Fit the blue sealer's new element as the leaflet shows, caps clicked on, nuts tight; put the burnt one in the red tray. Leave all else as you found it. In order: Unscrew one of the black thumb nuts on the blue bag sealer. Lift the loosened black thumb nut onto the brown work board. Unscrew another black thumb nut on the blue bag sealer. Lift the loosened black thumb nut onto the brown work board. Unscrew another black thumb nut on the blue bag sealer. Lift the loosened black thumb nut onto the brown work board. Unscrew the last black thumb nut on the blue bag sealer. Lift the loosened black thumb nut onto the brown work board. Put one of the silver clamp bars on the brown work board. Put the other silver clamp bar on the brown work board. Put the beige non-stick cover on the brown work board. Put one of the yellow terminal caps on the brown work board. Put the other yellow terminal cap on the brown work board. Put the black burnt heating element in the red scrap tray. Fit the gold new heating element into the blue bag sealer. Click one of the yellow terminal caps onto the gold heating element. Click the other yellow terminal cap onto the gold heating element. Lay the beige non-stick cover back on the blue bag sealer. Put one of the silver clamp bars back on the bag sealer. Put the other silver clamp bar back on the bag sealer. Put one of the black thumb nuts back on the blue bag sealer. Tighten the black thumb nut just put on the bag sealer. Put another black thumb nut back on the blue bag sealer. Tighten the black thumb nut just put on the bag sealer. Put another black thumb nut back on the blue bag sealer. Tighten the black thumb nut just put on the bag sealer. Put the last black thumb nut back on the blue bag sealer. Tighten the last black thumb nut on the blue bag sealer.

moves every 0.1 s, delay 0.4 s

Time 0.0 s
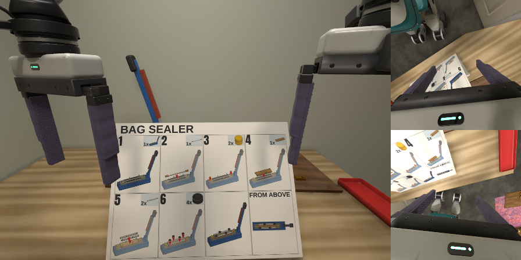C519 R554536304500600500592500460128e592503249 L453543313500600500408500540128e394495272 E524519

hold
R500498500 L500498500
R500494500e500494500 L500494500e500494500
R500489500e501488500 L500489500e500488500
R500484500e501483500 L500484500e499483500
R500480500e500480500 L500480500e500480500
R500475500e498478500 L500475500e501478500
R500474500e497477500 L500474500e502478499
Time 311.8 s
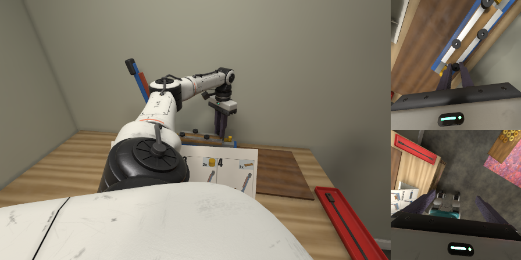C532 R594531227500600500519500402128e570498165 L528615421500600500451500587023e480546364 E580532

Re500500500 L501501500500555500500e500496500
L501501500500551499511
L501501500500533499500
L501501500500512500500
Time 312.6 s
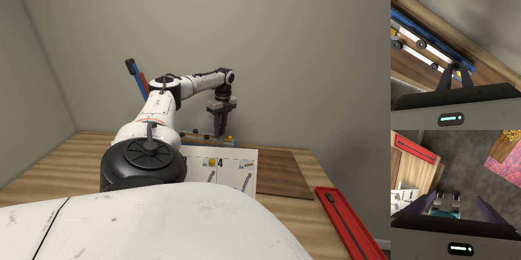C532 R594531227500600500519500402128e570498165 L528615421500600500585500552025e480546363 E580532

L500500500500476500500
L500500500500456500500
L500500500500447500500
L500500500500446500500
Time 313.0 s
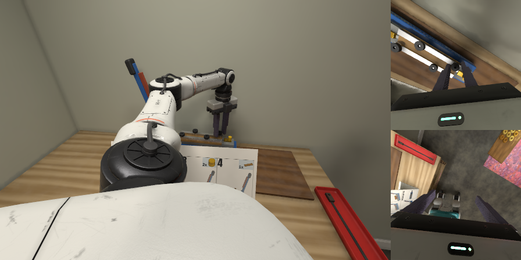C532 R594531227500600500519500402128e570498165 L528616421500600500586500551034e480546363 E580532

L500500500500446500500
L500500500500445500500
L500500500500445500500
L499500500499446500500
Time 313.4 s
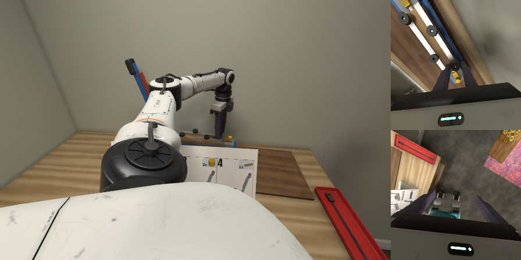C532 R594531227500600500519500402128e570498165 L528616421500600500535500594034e479546363 E580532

L499500500499446500500
L501500500500445500500
L501500500500445500500
L500500500500446500500
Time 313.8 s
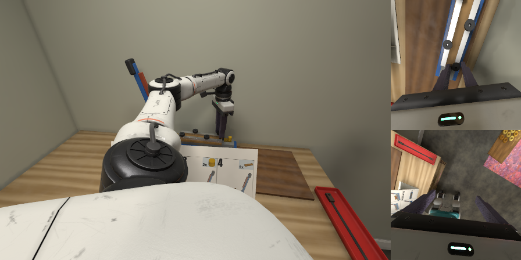C532 R594531227500600500519500402128e570498165 L528616421500600500464500593034e479546363 E580532

L500500500500446500500
L500500500500445500500
L500500500499445500500
L500500500500446500500
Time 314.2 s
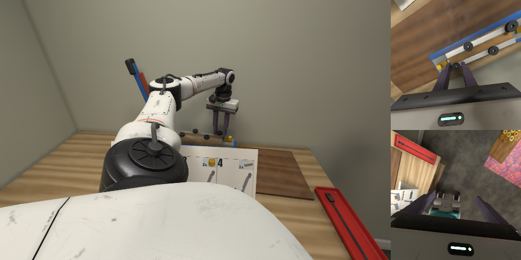C532 R594531227500600500519500402128e570498165 L528616421500600500406500535034e479546363 E580532

L500500500500446500500
L499500500500445500500
L500500500500445500500
L500500500500450500479
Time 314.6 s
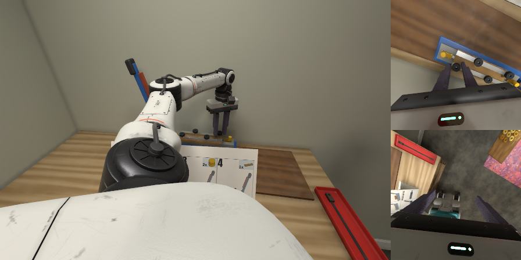C532 R594531227500600500519500402128e570498165 L528616421500600500411500454034e480546363 E580532

L500500500500469500500
hold
hold
L500500500500500500500
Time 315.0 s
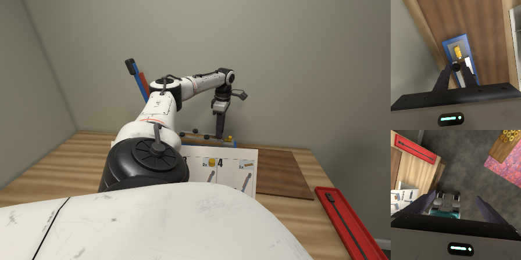C532 R594531227500600500519500402128e570498165 L528616421500600500475500403034e480546363 E580532

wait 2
L500500500500523500500
L500500500500547500500
L500500500500554499500
L500500500500554499500
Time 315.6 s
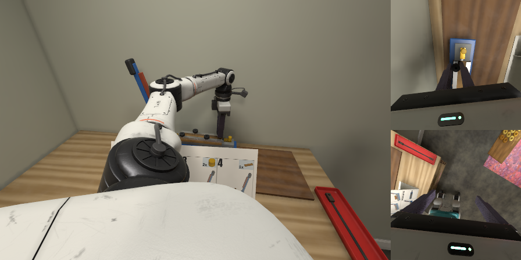C532 R594531227500600500519500402128e570498165 L528616421500600500502500400025e480546363 E580532

L500500501500555500500
L500500501501555500500
L500500501501554500500
L501500501500554500500
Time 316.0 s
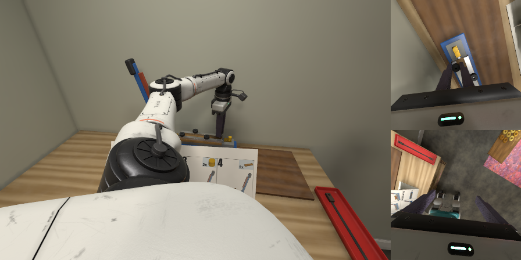C532 R594531227500600500519500402128e570498165 L528616421500600500449500414025e479546363 E580532

L501500501500555500500
L501500501501555499500
L501500501500555499500
L501500501500555499500
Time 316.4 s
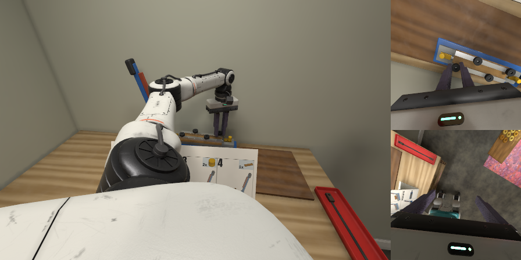C532 R594531227500600500519500402128e570498165 L528616421500600500402500480025e479546363 E580532

L502500501500554499500
L502500501500554499500
L502500501500555499500
L502500500500555499500
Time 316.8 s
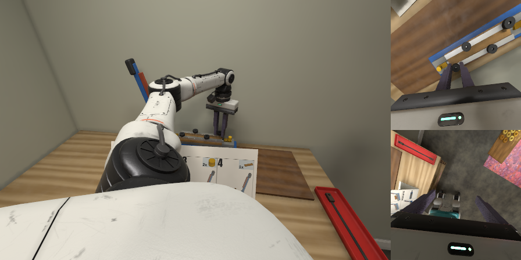C532 R594531227500600500519500402128e570498165 L528616421500600499420500560025e479547363 E580532

L502500500500555499500
L502500500500555499500
L502500500500554499500
L502500500499551499510
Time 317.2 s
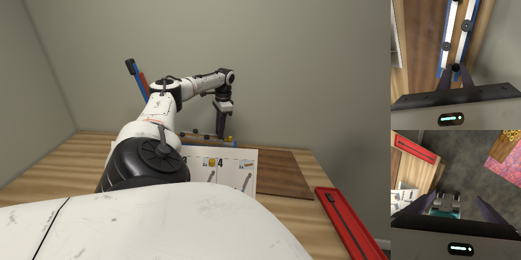C532 R594531227500600500519500402128e570498165 L528616421499600500491500600025e480547364 E580532

L502500499499532499500
hold
L500500500500501500500
L499500500500496500500
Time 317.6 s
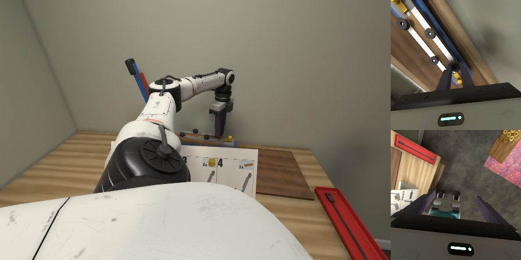C532 R594531227500600500519500402128e570498165 L528616421500600500568500574025e479547363 E580532

L500500500500477500500
L500500500500456500500
L500501500500447500500
L500500500500445500500
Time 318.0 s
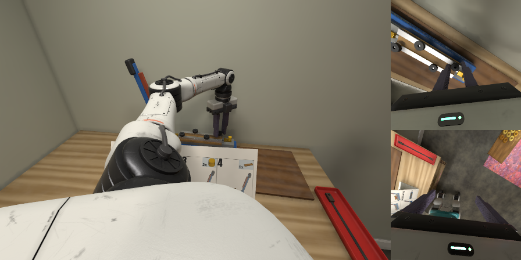C532 R594531227500600500519500402128e570498165 L528616421500600500586500552035e480547363 E580532

L500500500500445500500
L500500500500446500500
L500500500499446500500
L500500500499445500500
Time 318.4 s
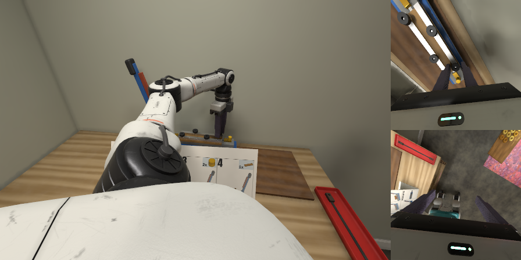C532 R594531227500600500519500402128e570498165 L528616421500600500545500589035e479547363 E580532

L500500500500445500500e500497501
L500500500500446500500
L500500500500446500500
L500501499499445500500
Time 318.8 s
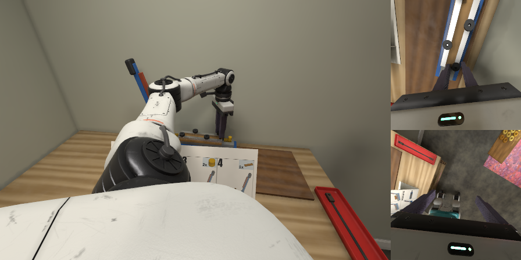C532 R594531227500600500519500402128e570498165 L528616421500600500464500593035e479547363 E580532

L500500500499445500500
L500499500500446500500
L500500500500446500500
L500500500500445500500
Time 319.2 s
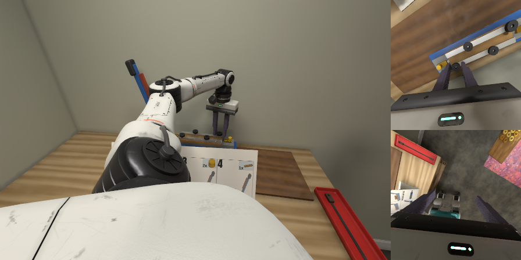C532 R594532227500600500519500402128e570499165 L528617421500600500407500536035e479547363 E580532

L500500500500445500500
L500500500500446500500
L500500500500446500500
L500500500500449500478
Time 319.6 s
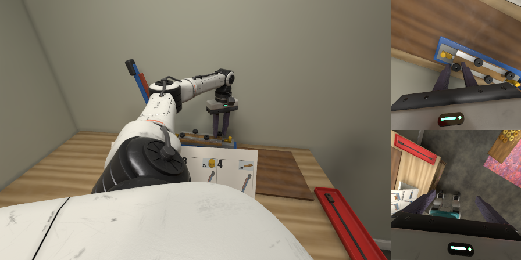C532 R594532227500600500519500402128e570499165 L528617421500600500411500454035e480548363 E580532

L500500500500469500500
L500500500500490500500
hold
L500500500500500500500
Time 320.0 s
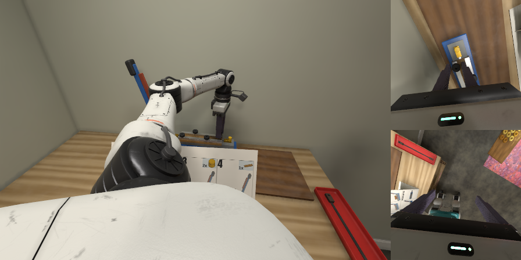C532 R594532227500600500519500402128e570498165 L528617421500600500474500403035e480548363 E580532

hold
hold
hold
L500500500500523500500
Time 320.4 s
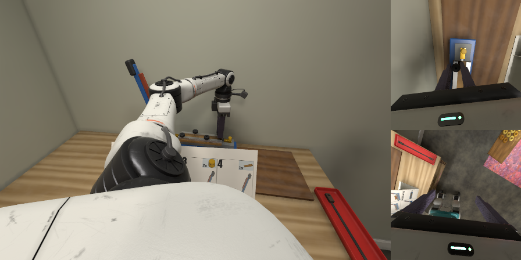C532 R594532227500600500519500402128e570498165 L528617421500600500502500400025e480548363 E580532

L500500500500546500500
L500500500500554500500
L500500501500555500500
L500500501500555500500
L500500501500554500500
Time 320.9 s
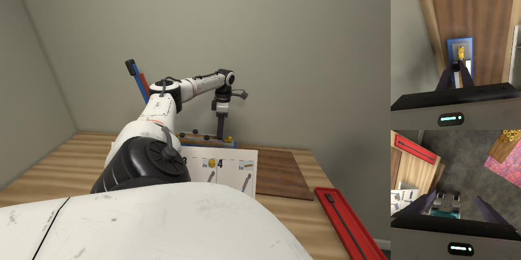C532 R594532227500600500519500402128e570498165 L528617421500600500478500402025e479548363 E580532

L500500501500554500500
L500500501500555500500
L501500501500555500500
L501500501500554500500
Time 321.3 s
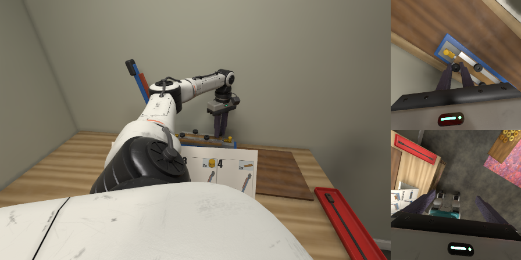C532 R594532227500600500519500402128e570499165 L528617421500600500408500460025e479548363 E580532

L501500501500554499500
L502500501500555499500
L502500501500555499500
L502500501500554499500
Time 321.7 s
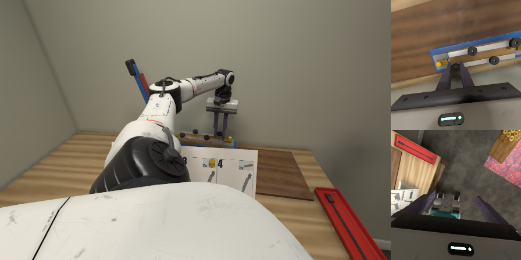C532 R594532227500600500519500402128e571498165 L528617421500600500405500532025e479548363 E580532

L502500501500554499500
L502500500500555499500
L502500500500555499500
L502500500500555499500
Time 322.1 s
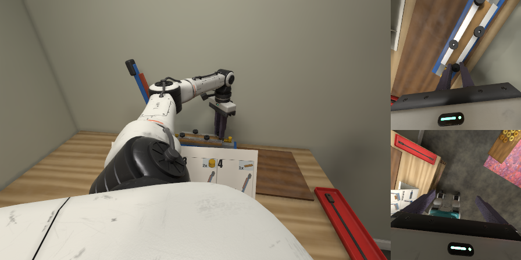C532 R594532227500600500519500402128e570499165 L527617421500600500470500595025e479548363 E580532

L502500500500555499500
L502500499499551500510
L502500499499531500500
L502500499500510499500
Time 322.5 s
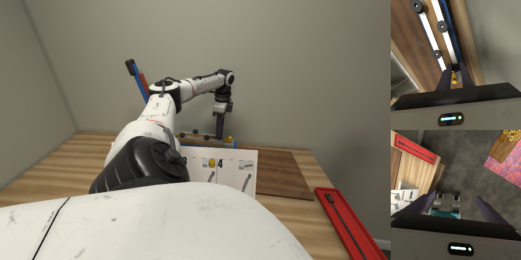C532 R594532227500600500519500402128e570498165 L527617421500600500551500586025e479548363 E580532

L502500499500502499500
hold
hold
L499500500500495500500
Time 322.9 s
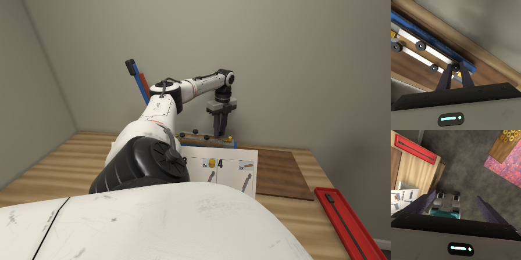C532 R594532227500600500519500402128e570498165 L528617421500600500585500552025e480549363 E580532

L499500500500476500500
L500500500500456500500
L500500500500447500500
L500500500499446500500
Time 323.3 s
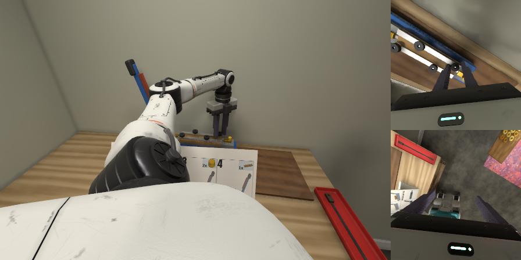C532 R594532227500600500519500402128e570498165 L528617421501600500585500552035e479548363 E580532

L500500500499446500500
L500500500500445500500
L500500500500445501500
L500500500500446500500e500497501
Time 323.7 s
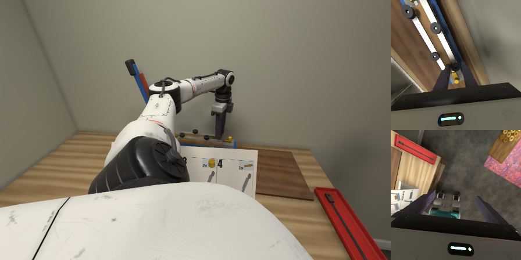C532 R594532227500600500519500402128e570498165 L528617421500600500526500597035e479548363 E580532

L500501500500446500500
L500500500500445500500
L500500499499445500500
L500500500499446500500
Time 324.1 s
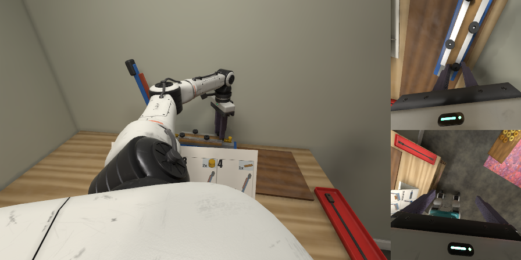C532 R594532227500600500519500402128e570499165 L528617421500600500454500589035e480549363 E580532

L500500500500446500500
L500500500500446500500
L500500500500445500500
L500500500500445500500
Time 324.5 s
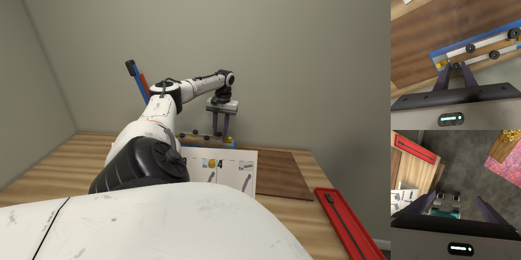C532 R594533227500600500519500402128e571499164 L528617421500600500403500525035e480549363 E580532

L500500500500446500500
L500500500500446500500
L500500500500445500500
L500500500500449500478
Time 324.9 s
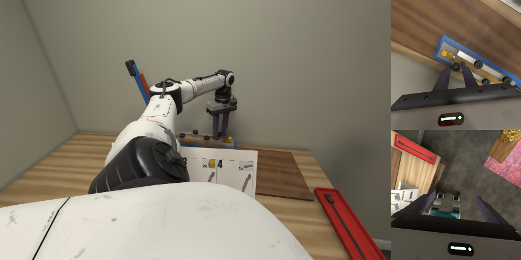C532 R594533227500600500519500402128e571499164 L528617421500600500417500445035e480549363 E580532

L500500500500469500500
L501500500500490500500
hold
L500500500
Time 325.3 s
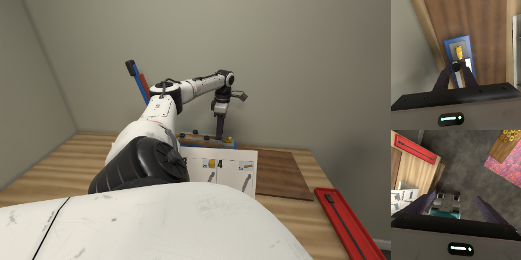C532 R594533227500600500519500402128e571499164 L528617421500600500484500401035e480549363 E580532

hold
hold
hold
L500500500500522500500
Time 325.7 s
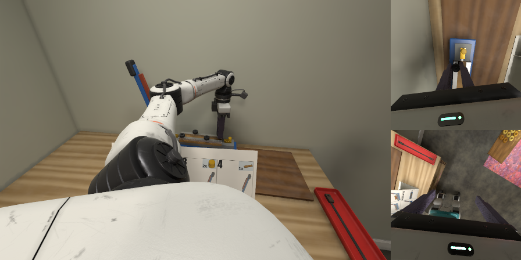C532 R594533227500600500519500402128e571499164 L528617421500600500502500400023e480549363 E580532

L500500500500544500500
L500500500500552500500
L500500500500552500500
L500500501500552499500
L500500501500552499500
L500500501500552500500
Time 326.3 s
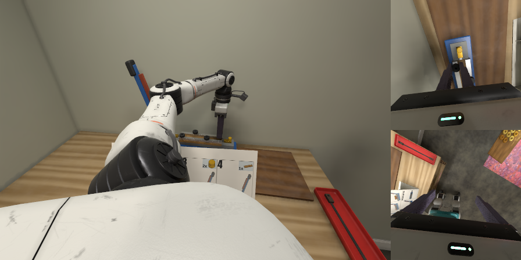C532 R594533227500600500519500402128e571499164 L528617421500600500469500405023e480549363 E580532

L500500501500553499500
L501500501500553499500
L501500501500552499500
L501500501500552499500
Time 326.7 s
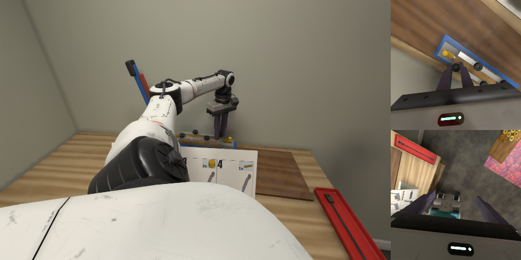C532 R594533227500600500519500402128e571499165 L528618421500600500410500456023e480549363 E580532

L501500501500552499500
L502500501500552499500
L502500501500553499500
L502500501500553499500
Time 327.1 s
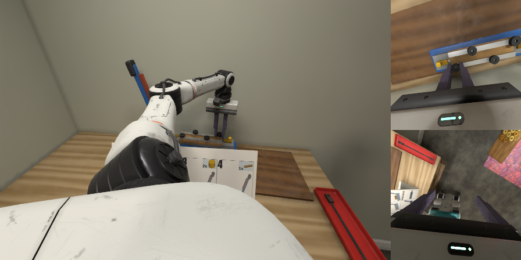C532 R594532227500600500519500402128e571499165 L528618421500600500406500534023e479549363 E580532

L502500501500552499500
L502500500500552499500
L502500500500552500500
L502500500500552500500
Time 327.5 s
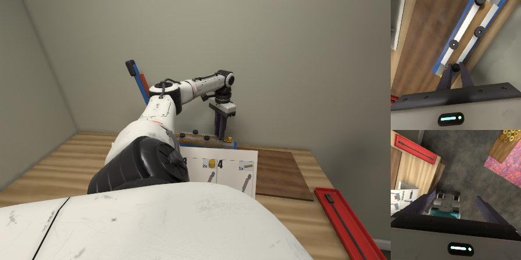C532 R594532227500600500519500402128e571499165 L528618421500600500460500591023e479549363 E580532

L502499500500553500500
L502499499500553500500
L502499499500549500500
L502499499499530500500
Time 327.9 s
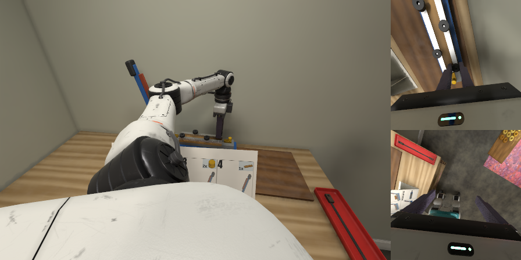C532 R594532227500600500519500402128e571499164 L527618421500600500537500593023e479549363 E580532

L501499499499510500500
hold
L501499499500500500500
hold
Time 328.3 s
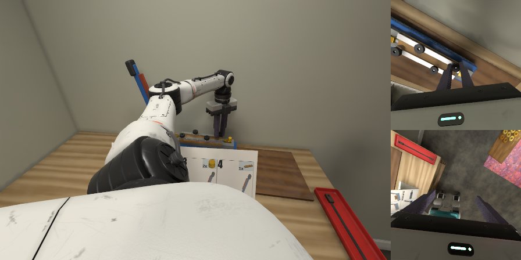C532 R594532227500600500519500402128e571499164 L528618421500600500592500539023e479549363 E580532

hold
L502499499500500500511
hold
hold
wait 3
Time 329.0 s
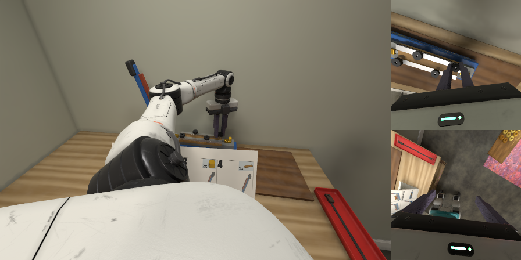C532 R594532227500600500519500402128e571499164 L528618421500600500595500530023e480550363 E580532

L499501500500495500500
L499500500500475500500
L499500500500454500500
L500500500500445500500
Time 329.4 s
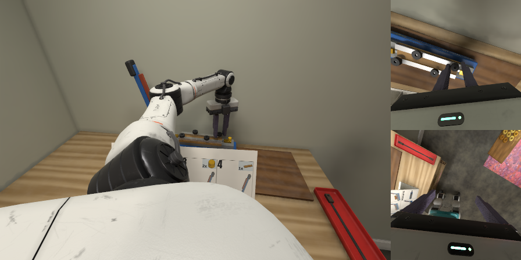C532 R594533227500600500519500402128e571499165 L528617421500600500595500530034e480550363 E580532

L500500500500444500500
L500500500499443500500
L500500500499443500500e500498500
L500500500500443500500
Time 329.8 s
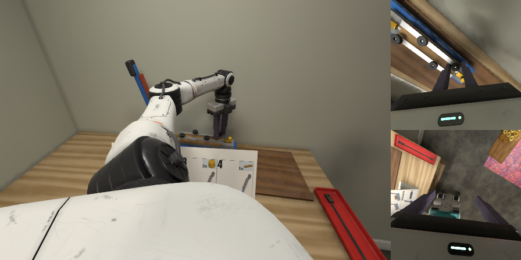C532 R594533227500600500519500402128e571499164 L528617421500600500571500571034e479549363 E580532

L500500500500443500500
L499501499499444500500
L499500500499444500500
L500500500500443501500
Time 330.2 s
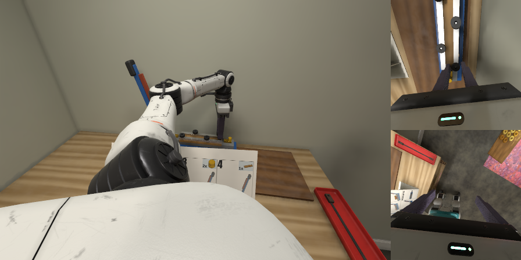C532 R594532227500600500519500402128e571499164 L528617421501600500491500600034e480549363 E580532

L501500500500447500479
L501500500500467500500
hold
hold
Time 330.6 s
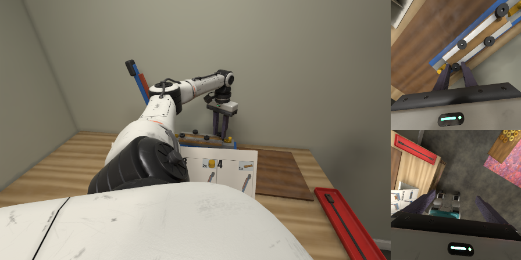C532 R594532227500600500519500402128e571499164 L528617421500600500418500558034e479549363 E580532

hold
L501500499500500499500
hold
hold
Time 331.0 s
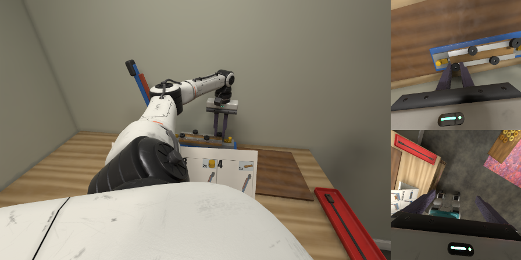C532 R594532227500600500519500402128e571499164 L528617421500600500402500521025e480549363 E580532

L501500499499521500500
L501500499499542500500
L501500499500549500500
L501500500500549499500
L501500500500549499500
